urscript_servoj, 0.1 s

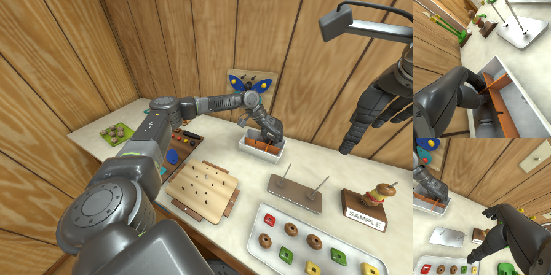R joints 126 14 -81 98 -95 98 -96, 436 31 291, 0 0 -100, 100 0 0, 96, tips 15 -12 123, 21 106 124, 4 106 125, -13 107 122, -28 104 102. L joints 92 50 -90 80 116 -54 -60, 584 219 41, 20 -3 -98, -22 97 -7, 2, tips 14 -38 125, 23 -55 126, 6 -56 126, -10 -43 56, -22 -42 51. Torso joints 239. Base. Head 47 38. Camera 98 65 475, 48 58 -66, 73 -68 -7
servoj([2.1993, 0.2379, -1.4190, 1.7136, -1.6562, 1.7103, -1.6806]) # right
rq_move(0) # right
set_thumb([0.015, -0.012, 0.123]) # right
set_index([0.021, 0.106, 0.124]) # right
set_middle([0.004, 0.106, 0.125]) # right
set_ring([-0.013, 0.107, 0.122]) # right
set_little([-0.028, 0.104, 0.102]) # right
servoj([1.6017, 0.8706, -1.5626, 1.3902, 2.0289, -0.9406, -1.0553]) # left
rq_move(249) # left
set_thumb([0.014, -0.038, 0.125]) # left
set_index([0.023, -0.055, 0.126]) # left
set_middle([0.006, -0.056, 0.126]) # left
set_ring([-0.010, -0.043, 0.056]) # left
set_little([-0.022, -0.042, 0.051]) # left
set_torso([0.239])
set_base([0.000, 0.000, 0.0000])
set_head([0.8211, 0.6547])

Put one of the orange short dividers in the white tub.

servoj([2.1998, 0.2380, -1.4188, 1.7146, -1.6559, 1.7106, -1.6797]) # right
servoj([1.6579, 0.8971, -1.5429, 1.4154, 2.0193, -0.9907, -0.9912]) # left
rq_move(227) # left
set_thumb([0.014, -0.032, 0.125]) # left
set_index([0.023, -0.061, 0.126]) # left
set_middle([0.006, -0.062, 0.126]) # left
set_little([-0.021, -0.041, 0.051]) # left
set_base([0.000, 0.000, -0.0001])
